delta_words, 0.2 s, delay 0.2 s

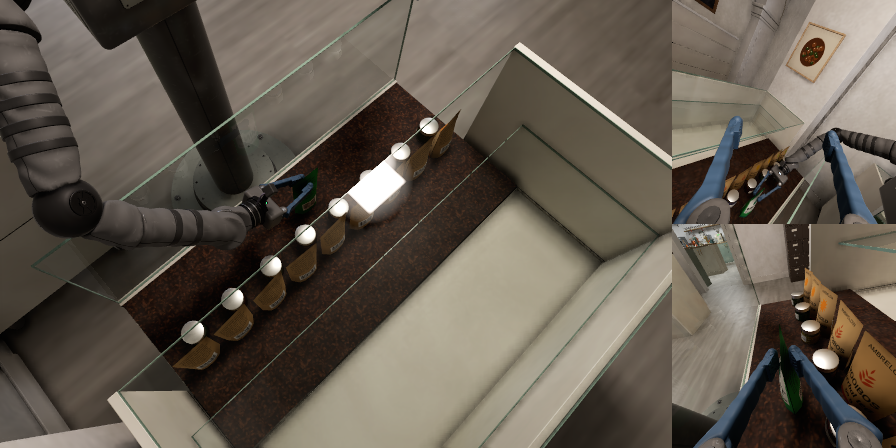R -61 1059 492, 66 42 63, 69 0 -72, 16. L 100 585 675, -19 7 -98, -92 -36 15, 124. Camera 1204, 2 94 34, 100 -2 0

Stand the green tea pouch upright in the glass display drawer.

R down 9 tipaway 0 open 24 L right 0
